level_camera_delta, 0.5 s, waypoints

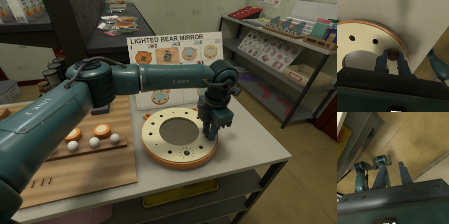R 386 291 95, 0 100 0, 93 0 -36, 30. L 133 394 374, 0 100 0, 36 0 -93, 25. Base. Head 17 39. Camera 448, 0 63 78, 100 0 0

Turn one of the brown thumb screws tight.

R500500500 L499502500499464500508 B500500500 E500500
